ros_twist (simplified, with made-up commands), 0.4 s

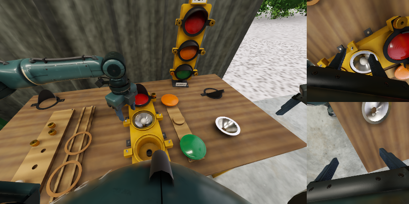R 319 -448 1021, -1 0 -100, 100 4 -1, 110. L 392 130 968, -1 0 -100, 88 -48 0, 60. Base. Head 3 44. Camera 111 4 1307, 72 4 -69, 5 -100 0

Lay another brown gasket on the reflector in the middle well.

right_twist: {linear: {x: 0.000, y: 0.000, z: 0.000}, angular: {x: 0.00, y: 0.00, z: 0.00}}
right_gripper: {position: 0.110}
left_twist: {linear: {x: -0.058, y: 0.206, z: -0.026}, angular: {x: -0.02, y: -0.01, z: -0.40}}
left_gripper: {position: 0.109}
cmd_vel: {linear: {x: 0.000, y: 0.000}, angular: {z: 0.000}}
head: {pan: 0.00, tilt: 0.00}
